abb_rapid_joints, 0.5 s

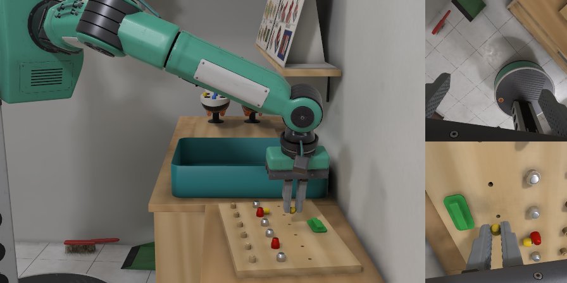R joints 68 100 -96 68 -61 68 78, 314 -821 57, 12 20 -97, -87 49 -1, 12. L joints 143 53 -125 93 120 -98 33, 552 371 437, 0 0 -100, 0 -100 0, 110. Torso joints 609. Base. Camera -349 -1545 431, 53 81 -24, 84 -55 0
T_ROB_R: MoveAbsJ [68.1,100.3,-96.0,68.2,-61.0,67.8,78.2], vmax, fine, tool0;
T_ROB_R: g_MoveTo 12.3;
T_ROB_L: MoveAbsJ [142.6,52.7,-125.0,93.5,119.7,-98.0,33.3], vmax, fine, tool0;
T_ROB_L: g_MoveTo 110.0;
Set_torso [609.0];
Set_base [0.0,0.0,0.0];

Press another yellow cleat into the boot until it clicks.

T_ROB_R: MoveAbsJ [66.9,101.9,-90.3,81.5,-88.5,68.7,99.9], vmax, fine, tool0;
T_ROB_R: g_MoveTo 0.0;
